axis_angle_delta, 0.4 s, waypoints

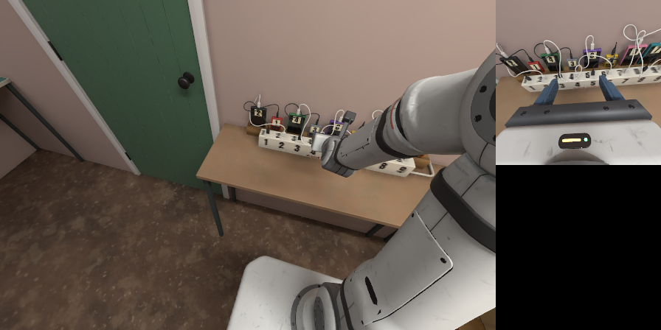R 545 65 231, 87 2 -50, 2 -100 0, 80. Base. Camera -4 173 705, 59 19 -78, 30 -95 0

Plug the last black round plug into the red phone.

done
